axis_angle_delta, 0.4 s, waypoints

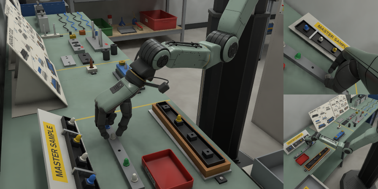R 510 -553 917, 3 -7 -100, 36 -93 8, 8, tips 19 37 148, 21 75 150, 8 53 89, -13 48 80. Base. Camera 1181 -484 1416, -88 2 -48, 3 100 0

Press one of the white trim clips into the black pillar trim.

position: 0.0 0.0 0.0; rotation: -0.90 0.38 -0.18 0.1; gripper: 0.1; thumb: 0.0 0.4 0.0; index: 0.1 -0.7 0.0; middle: 0.0 0.0 0.0; ring: 0.0 0.0 0.0
base: 0.0 0.0 0.0
